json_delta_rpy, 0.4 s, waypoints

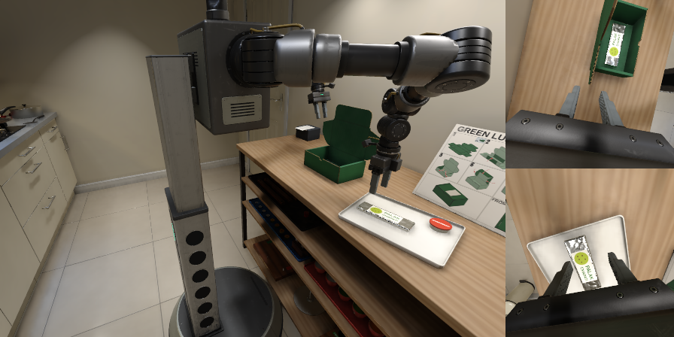R 489 -313 91, 0 0 -100, 98 20 0, 66. L 655 199 220, 0 -37 -93, -100 0 0, 36. Base. Camera -210 -781 499, 39 82 -42, 90 -43 -1

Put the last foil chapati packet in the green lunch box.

{"right": {"position": {"x": -15.0, "y": -53.6, "z": -10.3}, "rotation": {"roll": 0.0, "pitch": 0.0, "yaw": 3.2}}, "left": {"position": {"x": 0.0, "y": 0.6, "z": 0.3}}, "base": {"forward": 0.1, "left": 0.0, "turn_left": 0.0}}
